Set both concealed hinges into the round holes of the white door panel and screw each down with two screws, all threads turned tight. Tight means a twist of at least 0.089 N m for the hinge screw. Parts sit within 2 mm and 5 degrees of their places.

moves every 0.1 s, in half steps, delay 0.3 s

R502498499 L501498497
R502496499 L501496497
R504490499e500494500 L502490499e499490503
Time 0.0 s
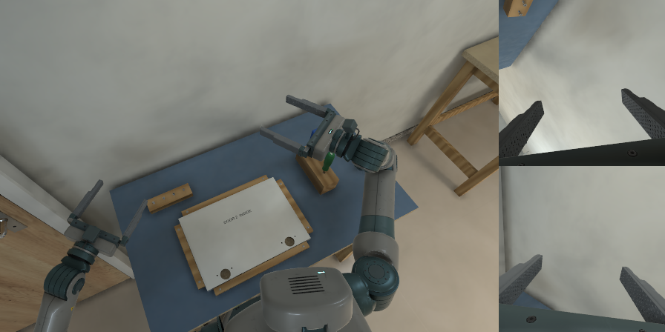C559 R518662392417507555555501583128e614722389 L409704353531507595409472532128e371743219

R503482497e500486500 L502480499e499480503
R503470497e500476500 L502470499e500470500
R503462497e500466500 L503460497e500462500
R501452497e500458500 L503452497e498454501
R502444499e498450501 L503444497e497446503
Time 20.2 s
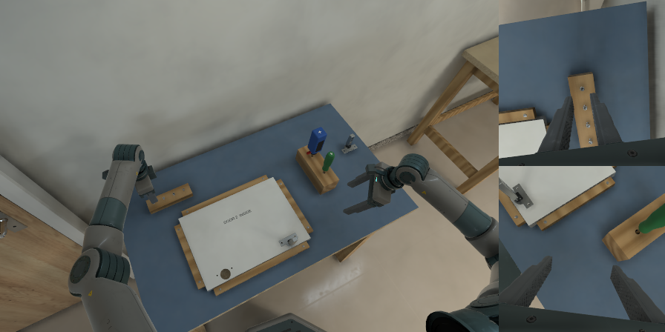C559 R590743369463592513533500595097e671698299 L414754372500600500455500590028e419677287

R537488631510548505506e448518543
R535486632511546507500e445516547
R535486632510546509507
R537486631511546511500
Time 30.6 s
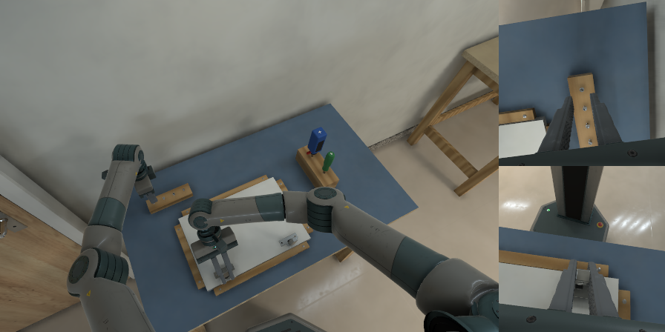C559 R484759302524584451410500455018e553689332 L414754373500600500455500590028e418677287

hold
hold
hold
L499512496
L493526494
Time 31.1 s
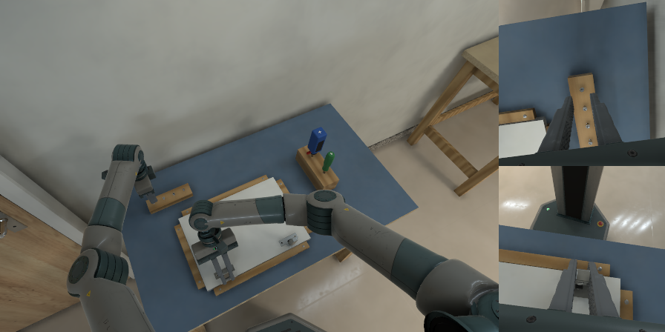C559 R485761302524584451410500455018e553691331 L414754372500600500455500590028e418677287

L491540493
L492544495
L496542495
L499534496
L501520497
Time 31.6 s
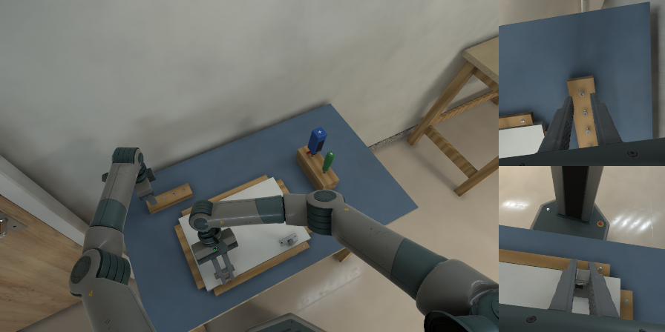C559 R485761302524584451410500455018e553691331 L413757372500600500455500589028e419678287

hold
hold
hold
hold
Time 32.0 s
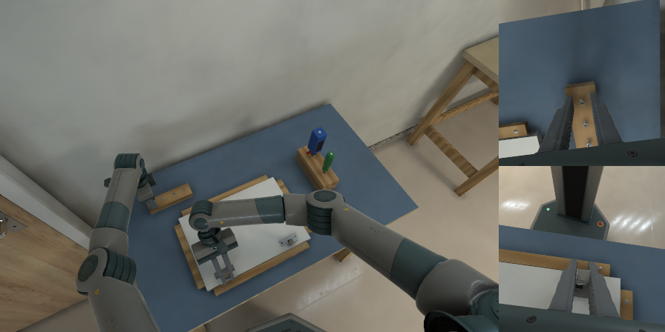C559 R485761302524584451410500455018e553691331 L412765372500600500455500590028e422680288

hold
L506496498
L506494498
L506494498
hold
L504496499
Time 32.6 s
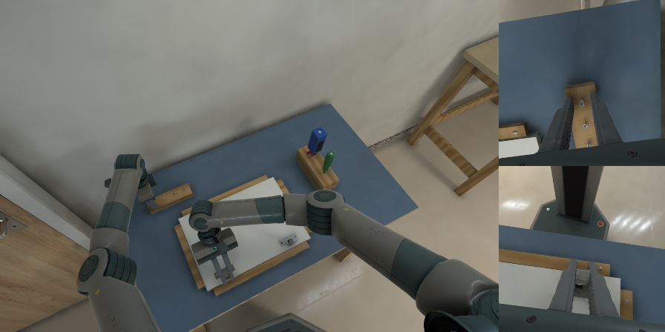C559 R485761302524584451410500456018e553691331 L412765372500600500455500590028e422680288

hold
hold
R503498497500500500533 L504496499500500500472
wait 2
R502498499
R502488499
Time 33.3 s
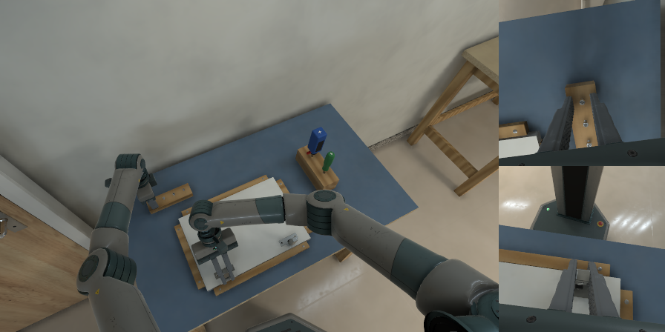C559 R485761302524584451410500456029e553691331 L412765372500600500455500590019e422680288

R502470499
R502440499
R502410499e502454533
R509394507503506497511e507436547
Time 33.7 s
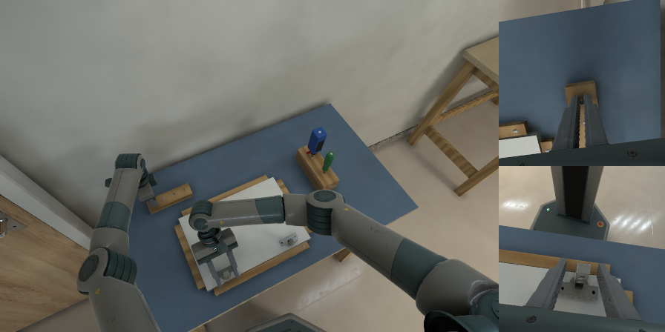C559 R485761302524584451410500455051e552691331 L412765372500600500455500590008e422680288

R520392525508516493500e519428555
R537410546514530486500e535430557
R552432568518544480500e553440555
R561452582521554477500 L503488497
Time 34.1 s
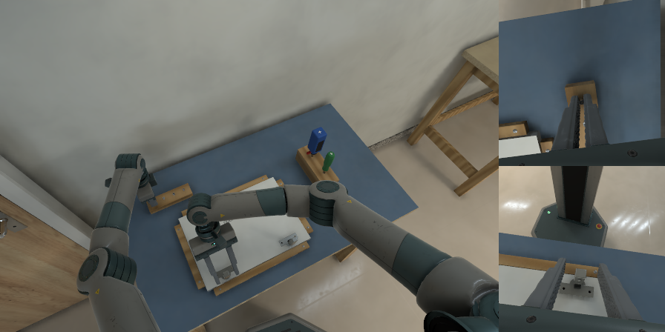C559 R485748302524584452410500456062e554684336 L412765372500600500455500590008e422680288

R563464587523560476500 L503470497
R564470589525560476503 L525460493
R564470589526560477500 L561460485e492512484
R564470589524560478503 L598472478
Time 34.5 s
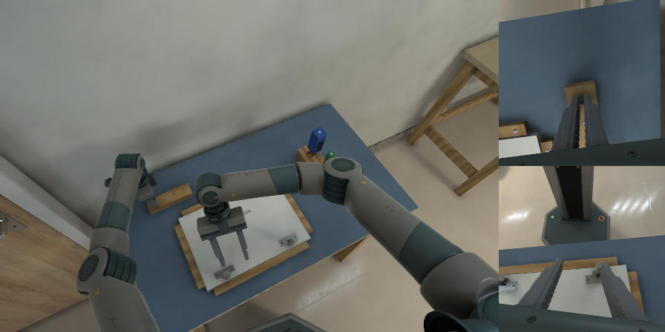C559 R492734313522587456403514480062e563673347 L412764372500600500455500590008e422680288

R564470591525562480500 L622484473
R566470588523562481500 L635490472
R564470591523564483500 L639494471
R564470589521564483500 L639494471
